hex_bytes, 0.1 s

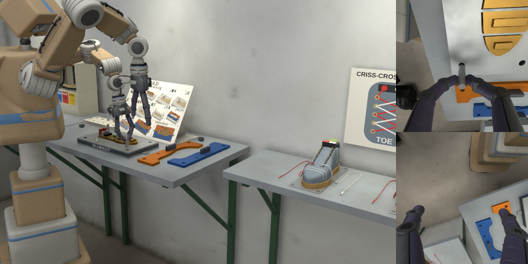R -196 338 1361, 0 100 0, -47 0 88, 126, tips 0 -74 146, 0 74 147. L -305 508 1677, 17 98 -12, 61 -1 79, 9, tips 0 13 146, 0 -13 147. Base. Camera 593, 0 28 96, 100 0 0

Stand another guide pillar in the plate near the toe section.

8008008008008008000008008008008008008007FA8008158187F57FBFFF800800800800800800800800800
